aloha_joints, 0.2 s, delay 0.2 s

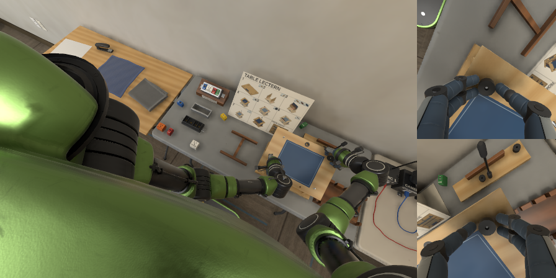R joints 24 16 72 50 -74 76, 625 -360 948, 35 -1 -94, -42 -89 -15, 32, tips 0 -25 145, 12 24 147, -12 24 146. L joints -57 13 64 -60 -72 -74, 462 -122 891, 34 0 -94, 83 47 30, 25, tips 0 23 145, 12 -20 145, -12 -20 145. Torso joints 810. Base. Camera 85 27 1792, 36 21 -91, 50 -87 0
[-0.988, 0.231, 1.110, -1.050, -1.265, -1.290, 0.20, 0.000, 0.023, 0.145, 0.012, -0.020, 0.145, -0.012, -0.020, 0.145, 0.427, 0.276, 1.252, 0.878, -1.285, 1.335, 0.25, 0.000, -0.025, 0.145, 0.012, 0.024, 0.147, -0.012, 0.024, 0.146, 0.810, 0.000, 0.000, 0.000]

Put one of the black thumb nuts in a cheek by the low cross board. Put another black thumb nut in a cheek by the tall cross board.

[-0.936, 0.425, 0.888, -0.647, -1.734, -0.482, 0.24, 0.000, 0.025, 0.145, 0.012, -0.023, 0.146, -0.012, -0.024, 0.147, 0.372, 0.455, 1.057, 0.496, -1.781, 0.534, 0.26, 0.000, -0.025, 0.146, 0.012, 0.024, 0.147, -0.012, 0.024, 0.147, 0.810, 0.000, 0.000, 0.000]
